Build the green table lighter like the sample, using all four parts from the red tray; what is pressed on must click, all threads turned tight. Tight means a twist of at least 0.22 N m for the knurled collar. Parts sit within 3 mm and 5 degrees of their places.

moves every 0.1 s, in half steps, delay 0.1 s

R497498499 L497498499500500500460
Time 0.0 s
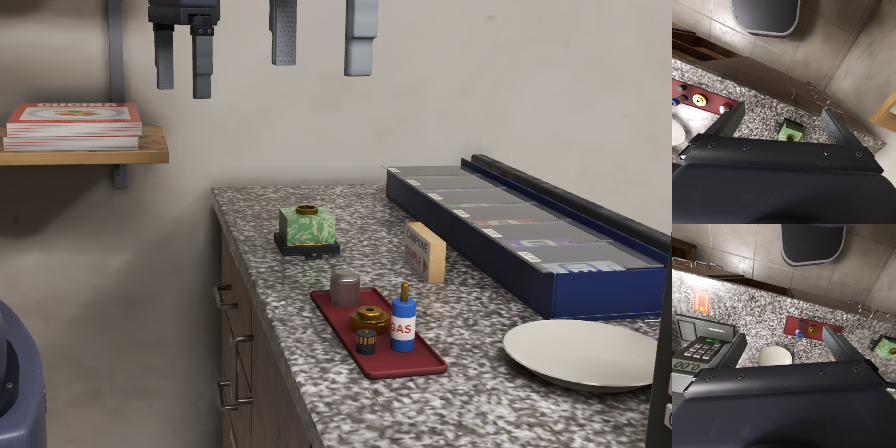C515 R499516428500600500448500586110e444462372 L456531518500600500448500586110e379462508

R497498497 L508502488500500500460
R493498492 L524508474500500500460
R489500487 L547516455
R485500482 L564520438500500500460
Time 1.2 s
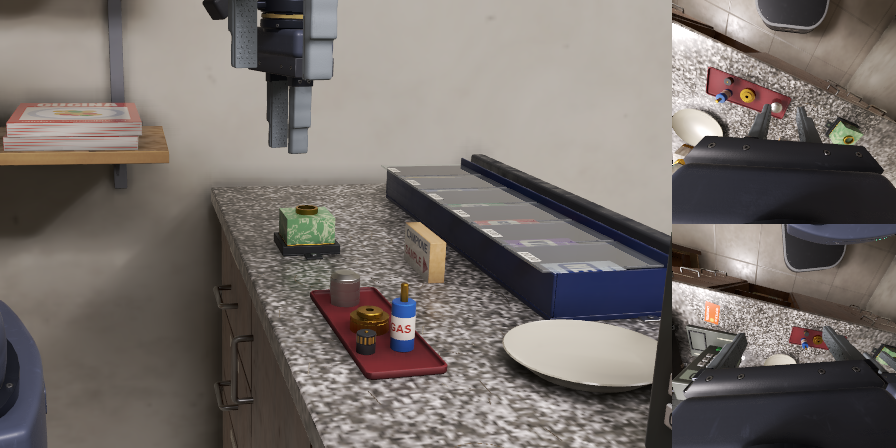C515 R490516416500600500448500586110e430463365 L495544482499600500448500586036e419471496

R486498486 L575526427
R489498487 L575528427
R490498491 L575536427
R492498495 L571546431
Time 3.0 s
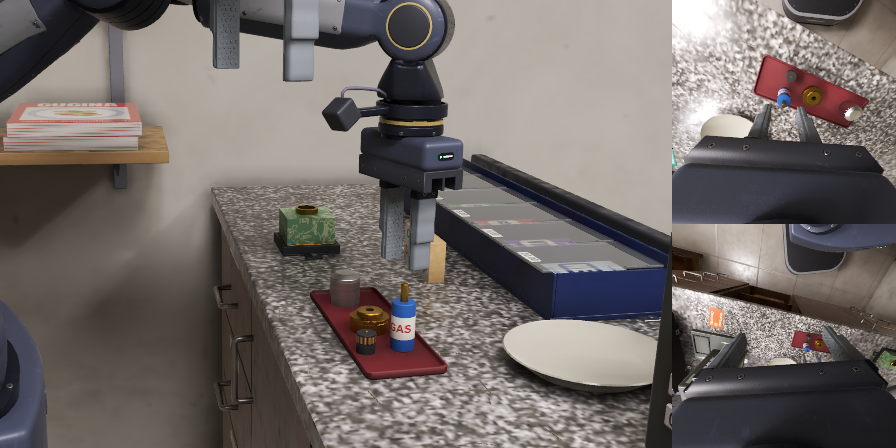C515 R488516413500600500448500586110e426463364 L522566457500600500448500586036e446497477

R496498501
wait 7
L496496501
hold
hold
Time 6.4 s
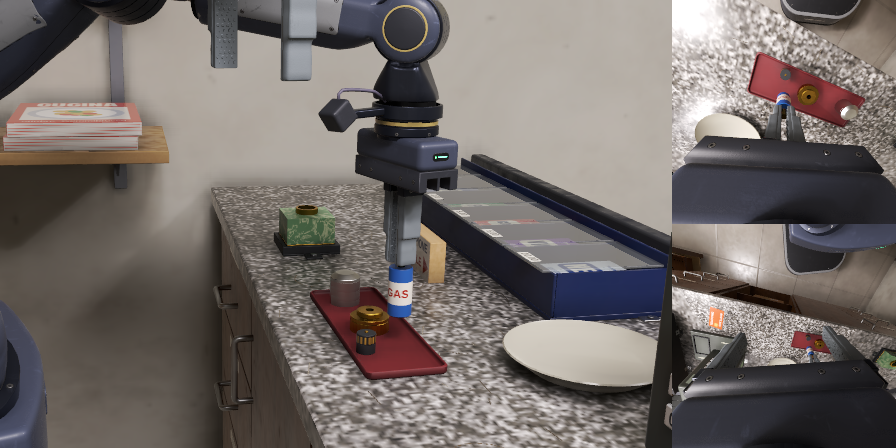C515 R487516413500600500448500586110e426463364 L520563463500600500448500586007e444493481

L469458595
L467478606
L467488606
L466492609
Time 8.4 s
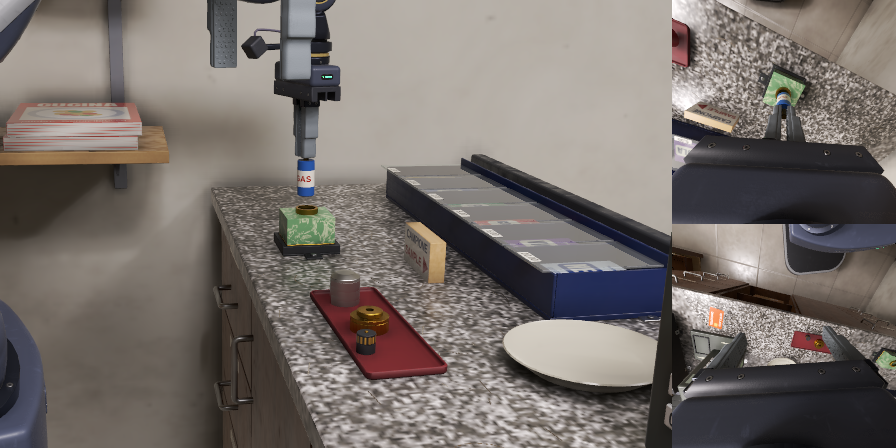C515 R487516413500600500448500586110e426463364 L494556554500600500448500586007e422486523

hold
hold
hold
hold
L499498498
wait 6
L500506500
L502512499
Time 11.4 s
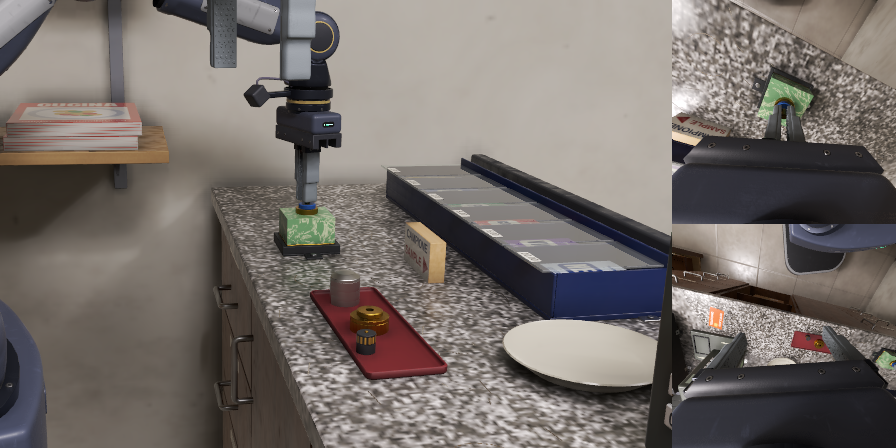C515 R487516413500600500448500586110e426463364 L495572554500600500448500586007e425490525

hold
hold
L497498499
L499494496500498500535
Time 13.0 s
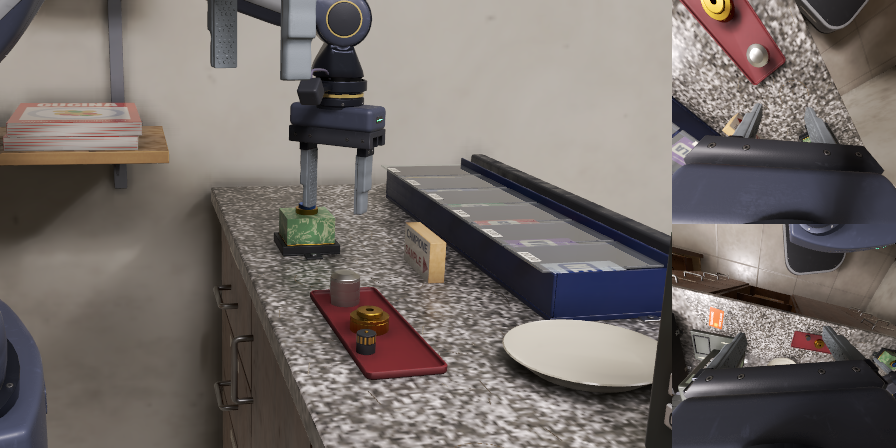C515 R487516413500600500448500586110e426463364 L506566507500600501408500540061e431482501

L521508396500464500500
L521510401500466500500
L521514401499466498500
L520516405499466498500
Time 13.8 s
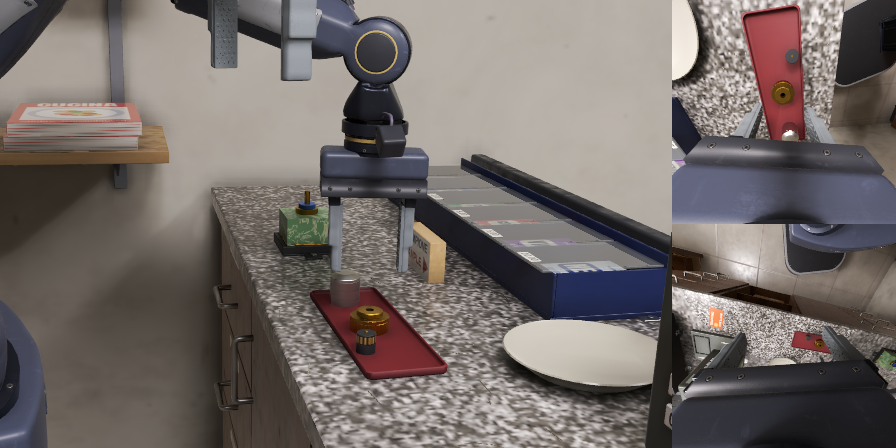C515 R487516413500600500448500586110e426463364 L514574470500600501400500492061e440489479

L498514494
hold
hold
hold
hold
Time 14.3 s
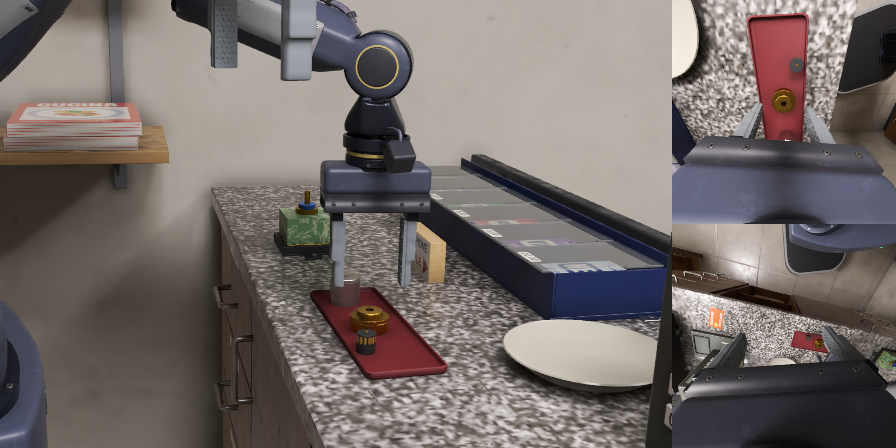C515 R487516413500600500448500586110e426463364 L514576469500600500401500489061e441490478

hold
hold
L497498503
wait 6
L498516501500498500496
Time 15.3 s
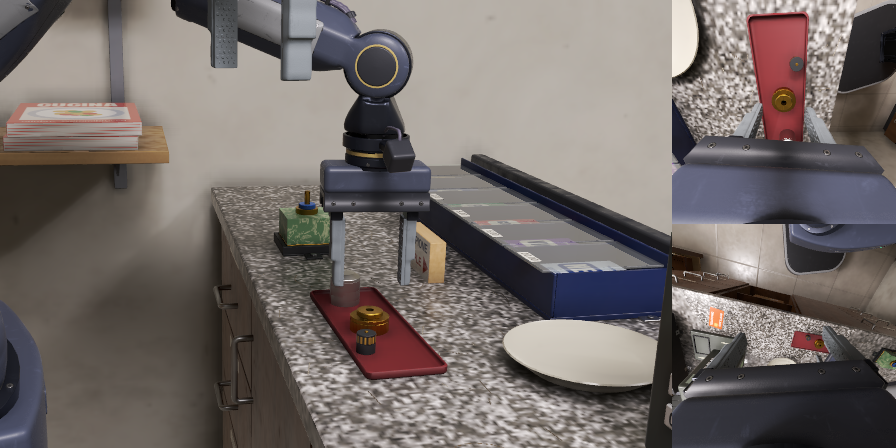C515 R487516413500600500448500586110e426463364 L514576470500600500401500489061e441490479

L498532501
L498542501
L497538499
L496532500
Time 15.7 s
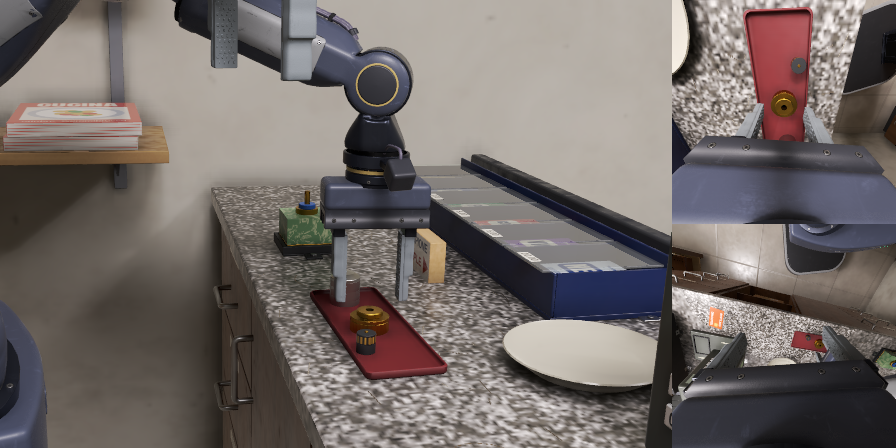C515 R487516413500600500448500586110e426463364 L514583470500600501401500488057e443493478

L496520501
L498510501
hold
hold
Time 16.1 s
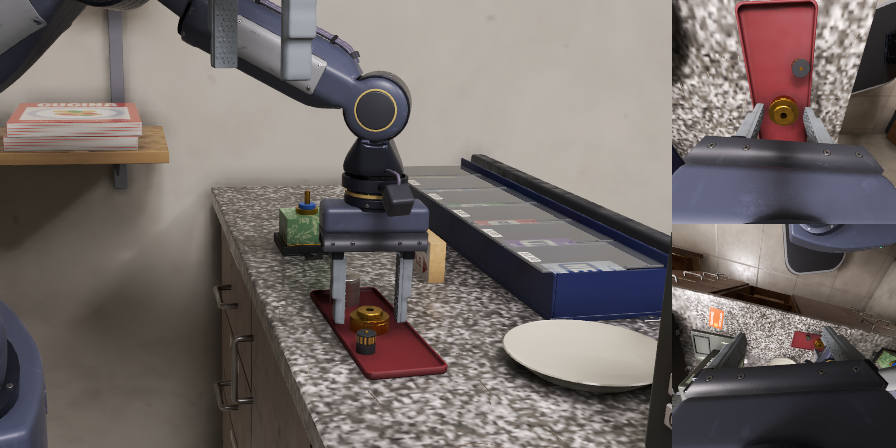C515 R487516413500600500448500586110e426463364 L514587470500600501401500488057e444494478

L496498501500500500460
L496498501500500500460
L498498501500500500460
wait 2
L496498500499500498460
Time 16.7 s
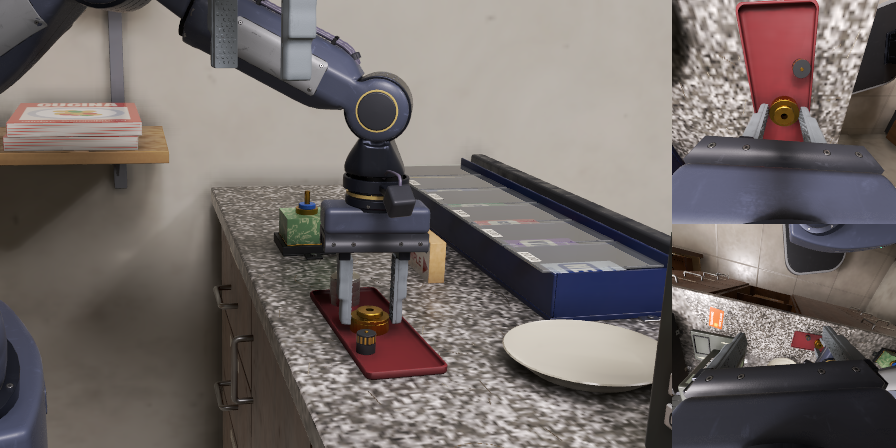C515 R487516413500600500448500586110e426463364 L514587470500600501401500488042e444494478

L496498500499500498490
L498498501500500500490
L498500501500500500490
hold
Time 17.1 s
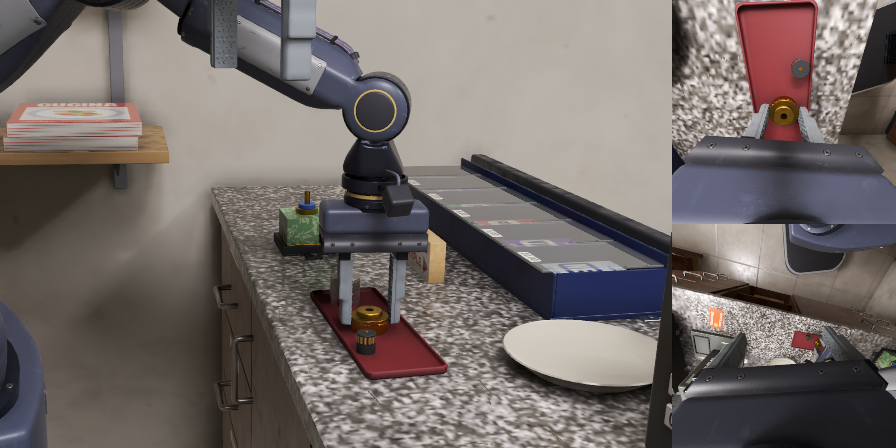C515 R487516413500600500448500586110e426463364 L514587470500600500401500488042e444494478

hold
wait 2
L497476503500494500500
L495452510500486500500
L491426529500476500500
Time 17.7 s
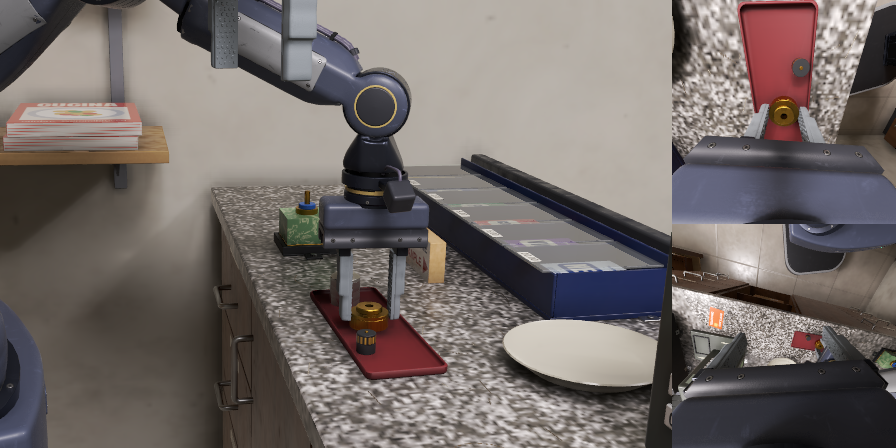C515 R487516413500600500448500586110e426463364 L514583470500600500401500483042e442492478

L485420552500468500500
L479434576500466500500
L475450594500464500500
L474468601500464500500
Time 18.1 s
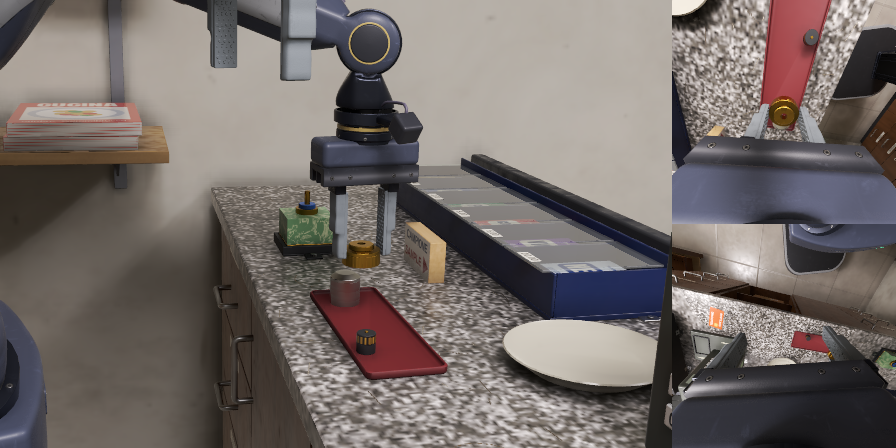C515 R487516413500600500448500586110e426463364 L510569485500600500408500460042e436484484

L474478608500464500500
L473486606500466500500
L472486609500466500500
L473486606500466500500
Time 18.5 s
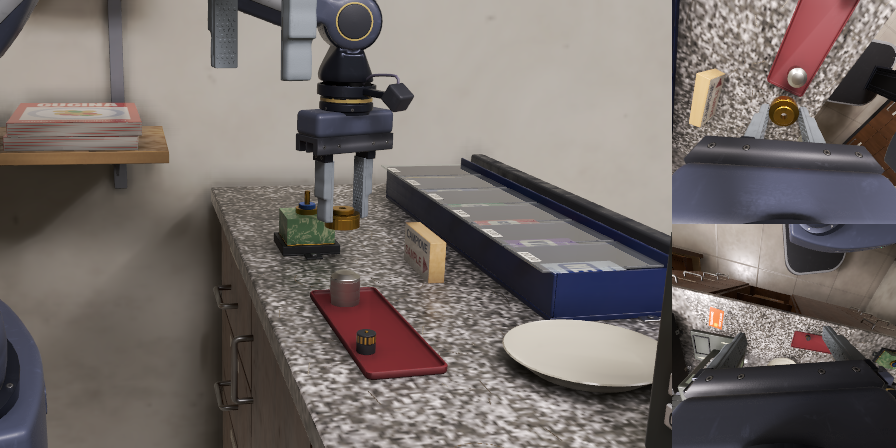C515 R487516413500600500448500586110e426463364 L505566507500600500422500438042e432481493

L472486609500464500500
L471488607500464500500
L472488604502466499500
L473488606502466499500
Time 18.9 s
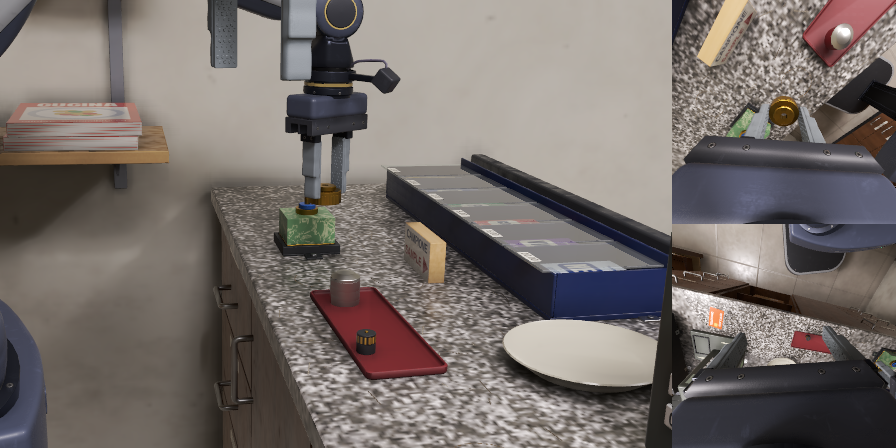C515 R487516413500600500448500586110e426463364 L500563530500600500440500420042e430482502

L473490606500466500500
L476494592500466500500
L479498576502468499500
L485502552502474499500
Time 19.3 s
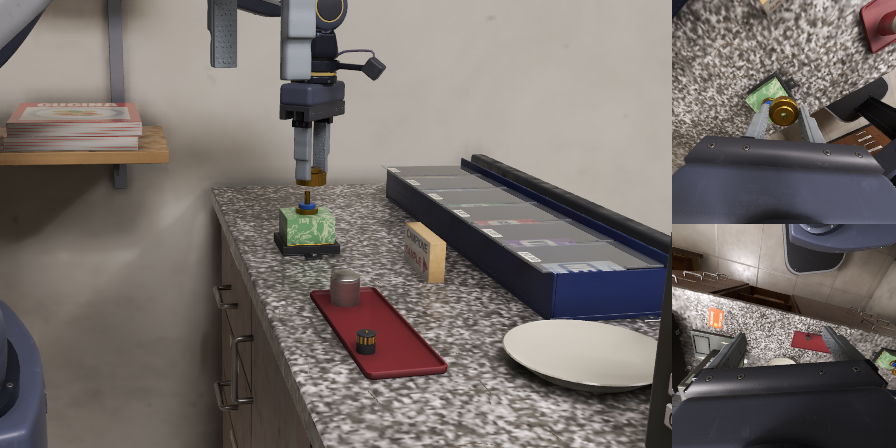C515 R487516413500600500448500586110e426463364 L495562550500600500462500407042e430485510

L490504531500482500500
L495504515
hold
hold
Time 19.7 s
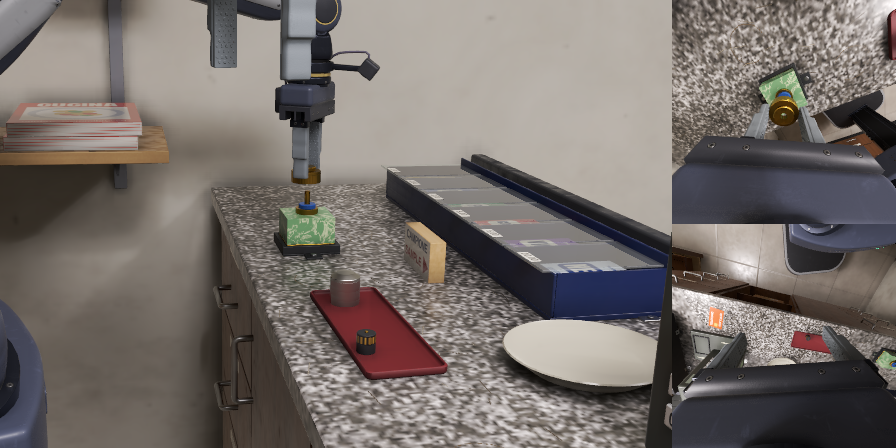C515 R487516413500600500448500586110e426463364 L494563554500600500470500405042e431487512

hold
hold
hold
hold
hold
L499498498
hold
hold
L497498499
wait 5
L497508499
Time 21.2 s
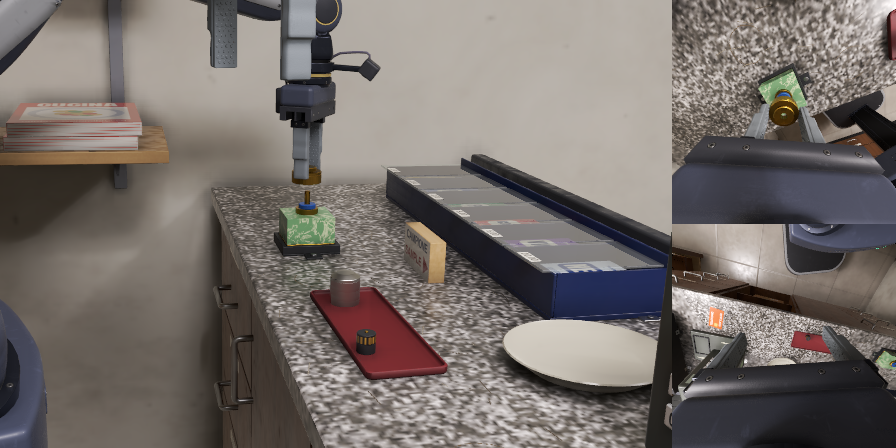C515 R487516413500600500448500586110e426463364 L495563554500600500469500405042e431487512

L497516499
L497524499
L498524501
L498524501
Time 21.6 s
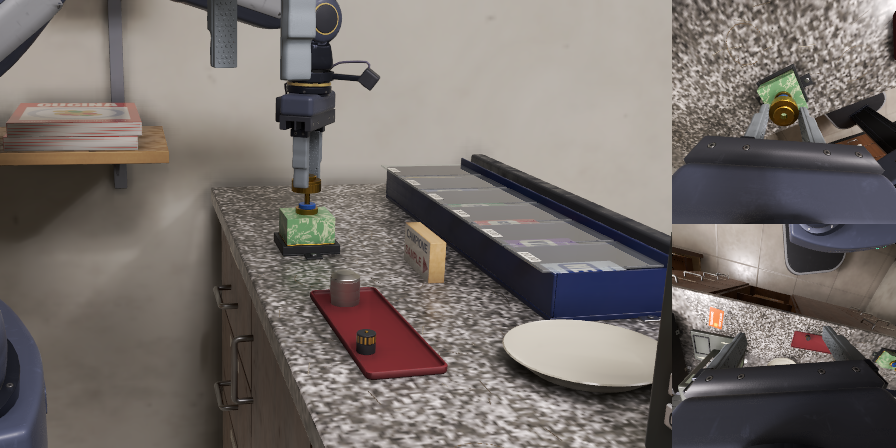C515 R487516413500600500448500586110e426463364 L495568554500600500469500405042e432488512

L498522501
L497520499
L497516499
L499512498
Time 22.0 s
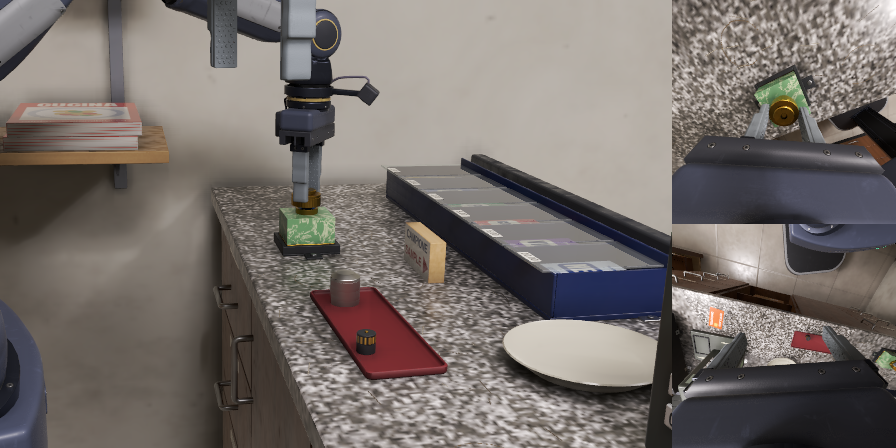C515 R487516413500600500448500586110e426463364 L495572554500600500469500405042e433489513

L497508499
L497504499500506500500
L497504499500520500500
L497504499500554500500
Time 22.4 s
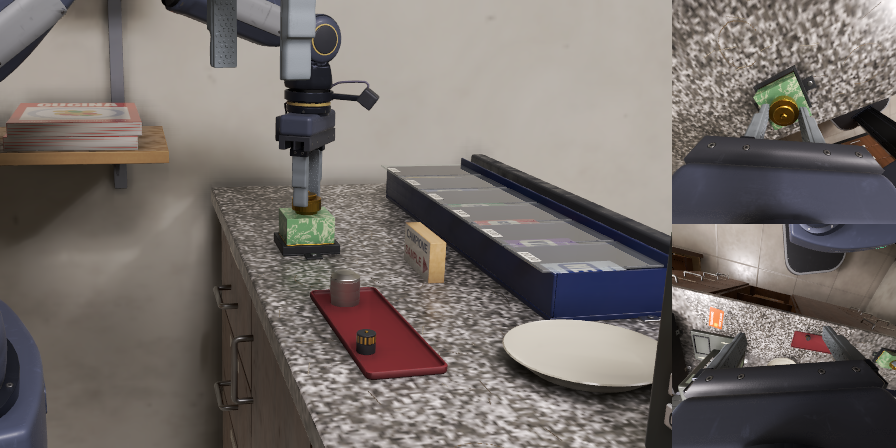C515 R487516413500600500448500586110e426463364 L495573554500600500464500407042e433489513

L497504499500586500500
L497504499500602500500
L497504499500606500500
L497504499500608500500
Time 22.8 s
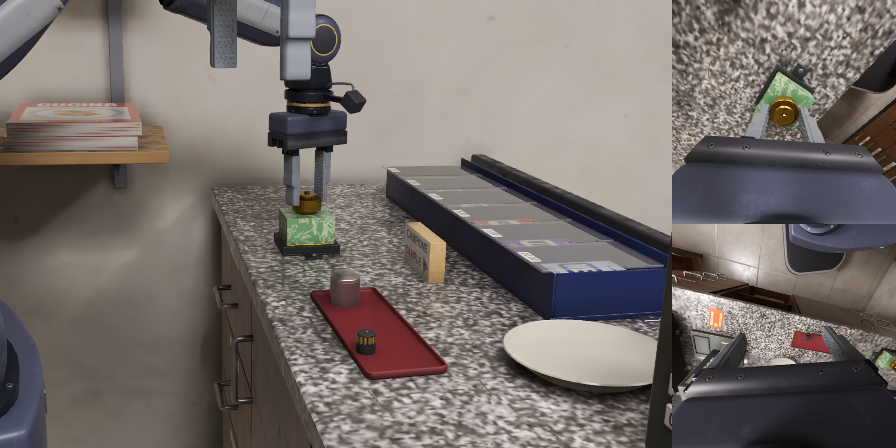C515 R487516413500600500448500586110e426463364 L495573554500600500413500450042e430489517

L497504499500608500500
L497504499500606500500
L497504499498608501500
L497504499498606501500
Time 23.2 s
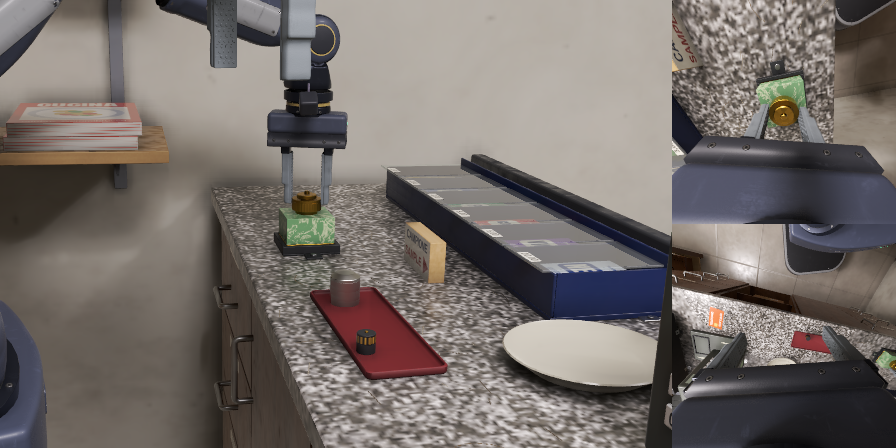C515 R487516413500600500448500586110e426463364 L495573554500600500403500526042e428490521

L499504498500606500500
L497504499500608500500
L499504498500608500500
L499504498500608500500
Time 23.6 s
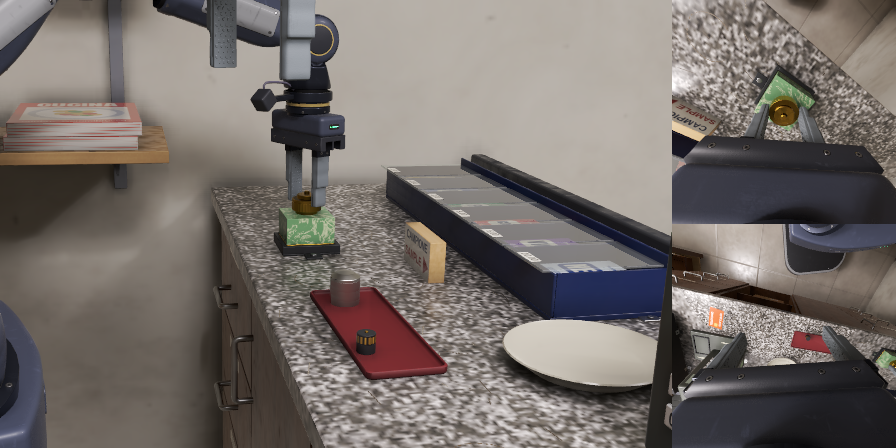C515 R487516413500600500448500586110e426463364 L495573554500600500448500586042e426490525

L499504498500608500500
L499504498500606500500
L499504498500608500500
L499504498500608500500
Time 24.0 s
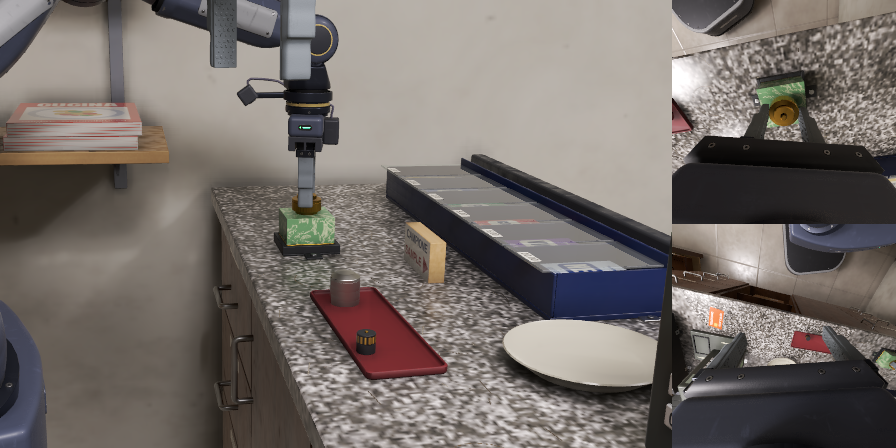C515 R487516413500600500448500586110e426463364 L495573554500600500523500597042e424492529

L499504498500608500500
L499504498500608500500
L499504498500606500500e492516524
L499502498500608500500
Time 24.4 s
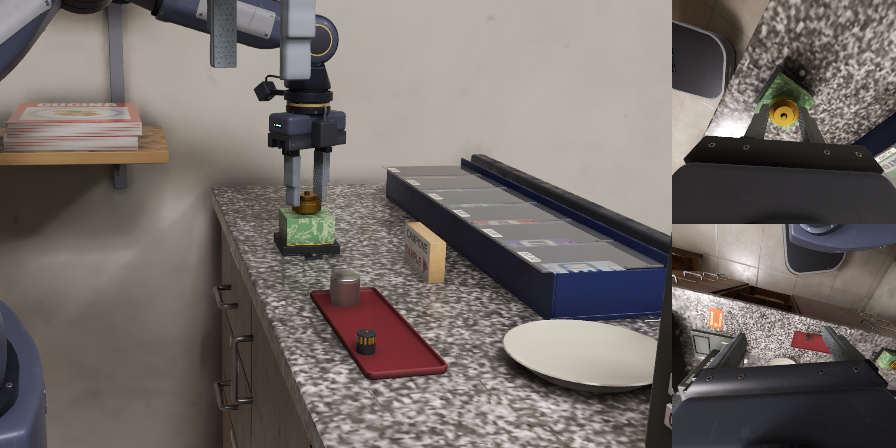C515 R487516413500600500448500586110e426463364 L495573554500600500585500553042e422494533

L499502498500606500500
L499502498500608500500
L499500498498608501500
L499500498498610501500
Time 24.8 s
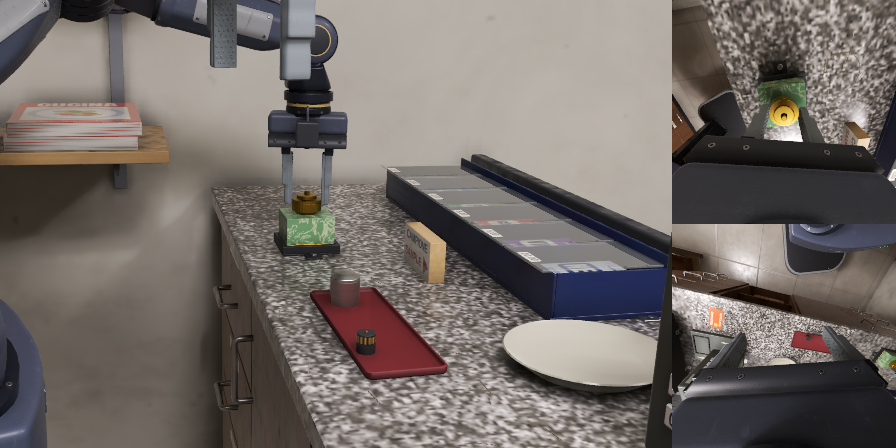C515 R487516413500600500448500586110e426463364 L495574554500600500598500479042e420497537

L499500498500600500500
L499500498500564500500
L497500499500526500500
hold
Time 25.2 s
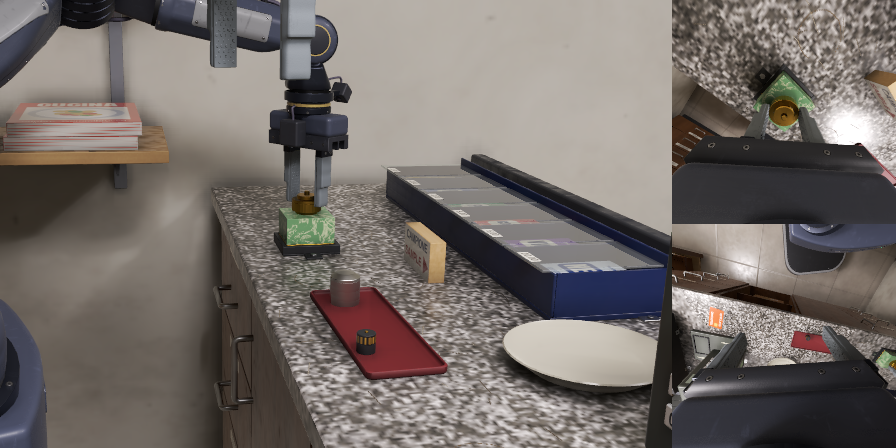C515 R487516413500600500448500586110e426463364 L495574554500600500577500436042e420498538

hold
L499500498500500500510
L499500498500500500509
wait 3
L497498499
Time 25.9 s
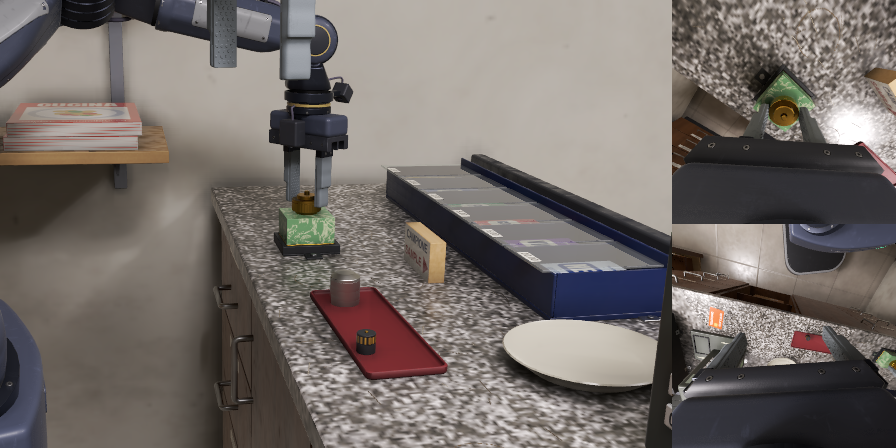C515 R487516413500600500448500586110e426463364 L495574554500600500577500436051e420498538

L497498499500492500500
L497498499500454500500
L497498499500412500500
L498498501500390500500
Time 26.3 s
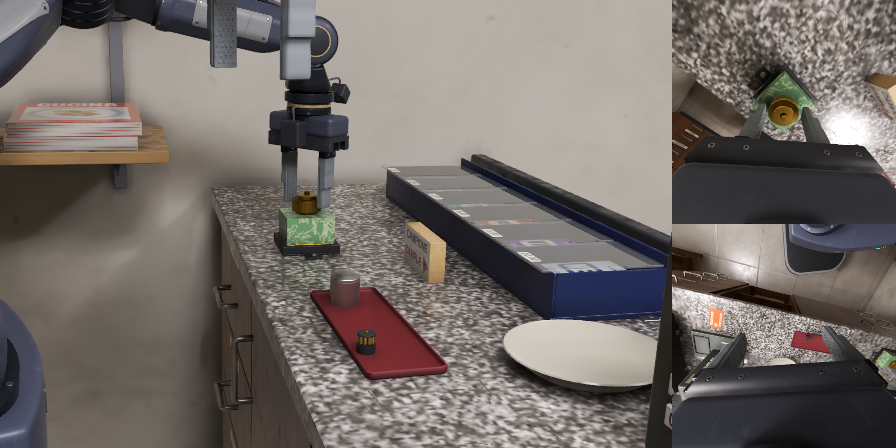C515 R487516413500600500448500586110e426463364 L495574554500600500589500455051e420497537

L498498501500386500500
L497498499500384500500
L497498499500384500500
L497498499500384500500
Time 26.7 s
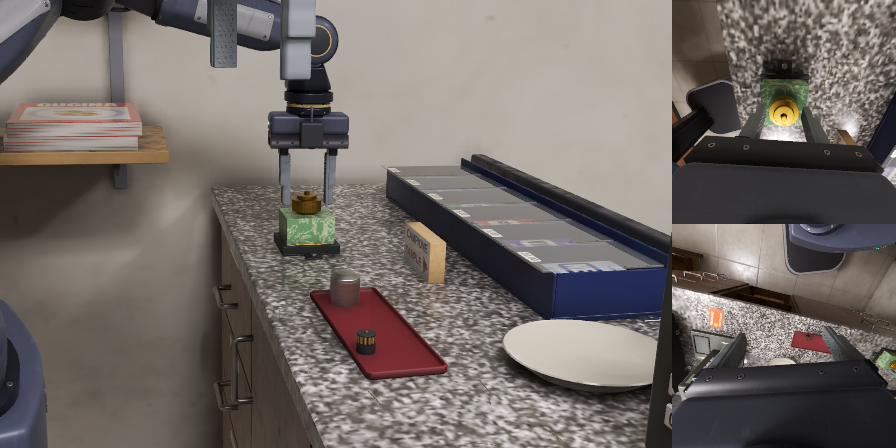C515 R487516413500600500448500586110e426463364 L495574554500600499593500536051e422494534

L500498500500386500500
L497498499500388500500
L497498499501388502500
L498498501501384502500
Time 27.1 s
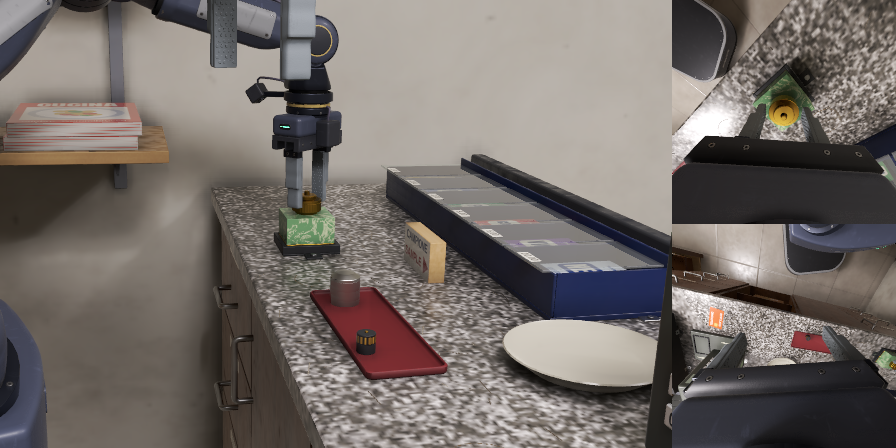C515 R487516413500600500448500586110e426463364 L494574554500600500535500593051e424492529

L499498498500386500500
L497498499502384499500e508496486
L497498499500386500500
L498500501500386500500
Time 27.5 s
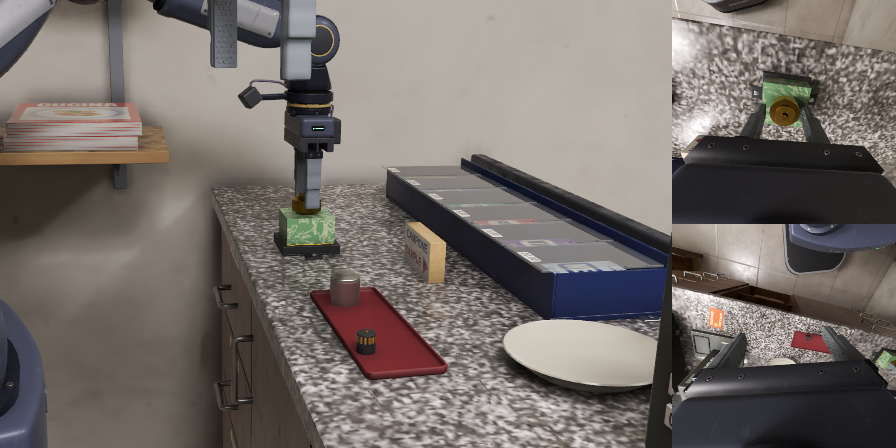C515 R487516413500600500448500586110e426463364 L495574554500600500454500589051e425491526

L498498501500386500500
L497498499500386500500
L497498499500386500500
L497500499500388500500
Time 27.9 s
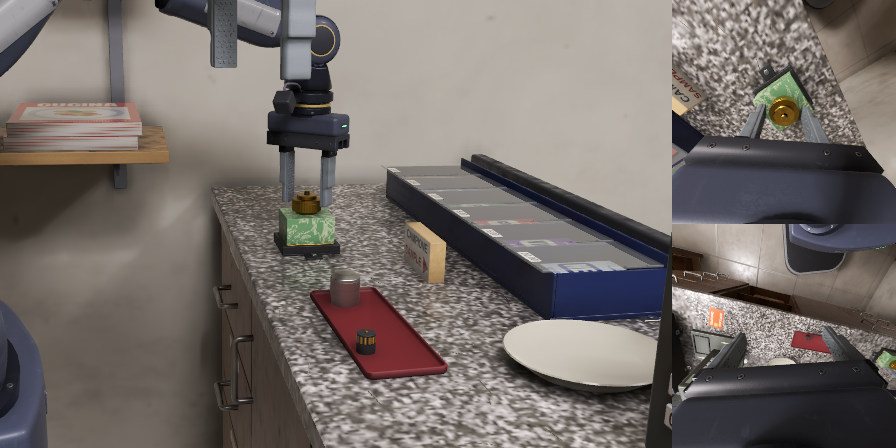C515 R487516413500600500448500586110e426463364 L495574554500600500403500525051e428490521

L498500501502386499500
L499500498502388499500
L499498498500394500500
L498498501500432500500
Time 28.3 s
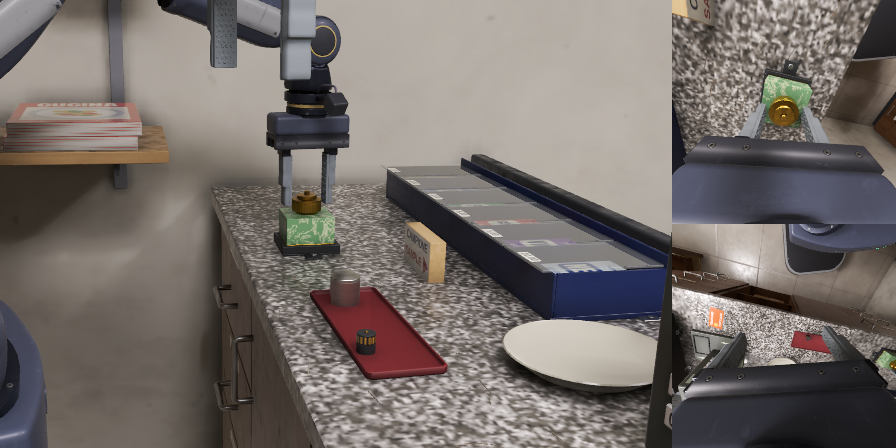C515 R487516413500600500448500586110e426463364 L495574554500600500416500446051e431489517

L498498501500474500500
hold
L497498499499500498483
hold
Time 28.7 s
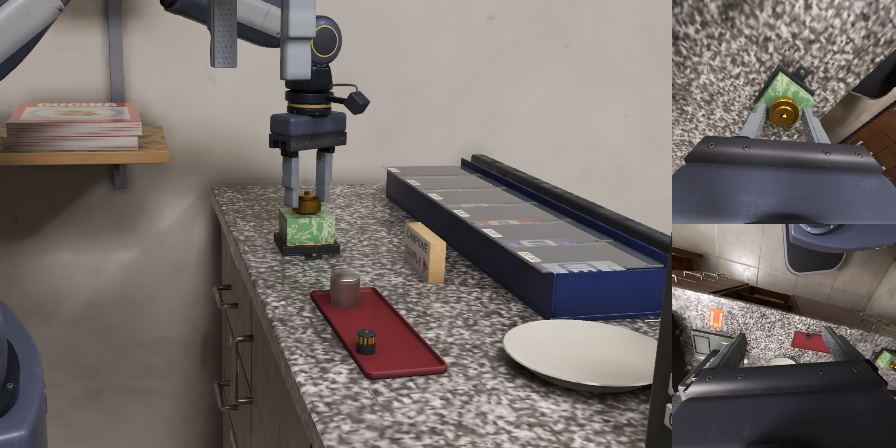C515 R487516413500600500448500586110e426463364 L495574554499600500429500430051e431489516

hold
hold
hold
hold
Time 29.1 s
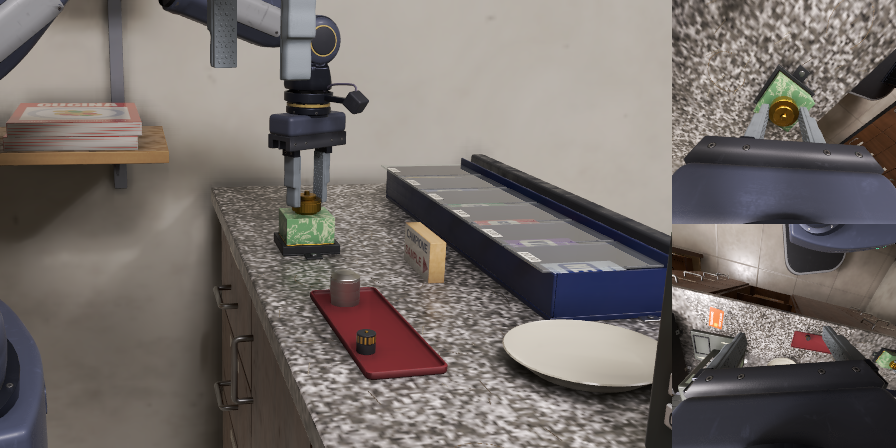C515 R487516413500600500448500586110e426463364 L495574554500600500429500430042e431489516

L497498499500508500500
L497498499500546500491
L497500499500590500500
L498500501500610500500
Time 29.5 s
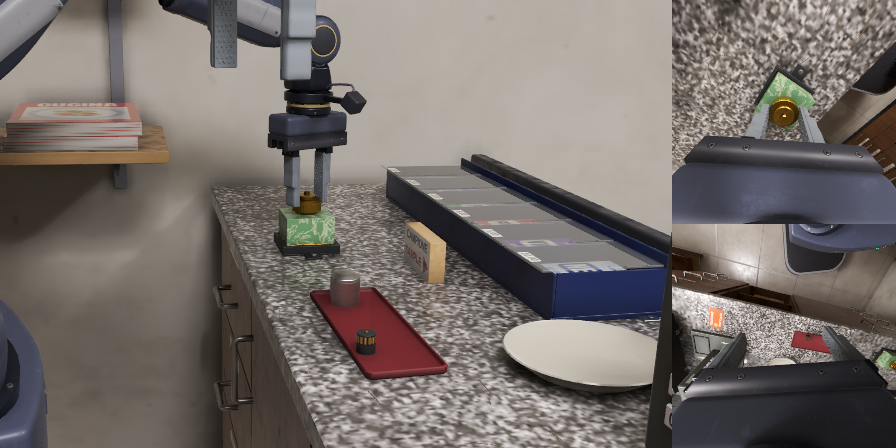C515 R487516413500600500448500586110e426463364 L495574554500600500415500447042e430489518

L498500501500616500500
L498500501500614500500
L498500501500614500500
L498500501500612500500
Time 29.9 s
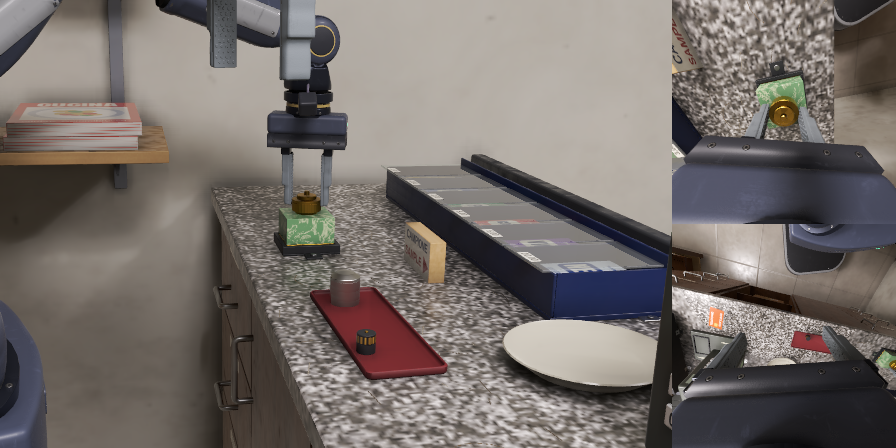C515 R487516413500600500448500586110e426463364 L494574554500600500404500529042e427490523

L500500500500612500500
L500500500500614500500
L499500498500616500500
L499500498499614498500
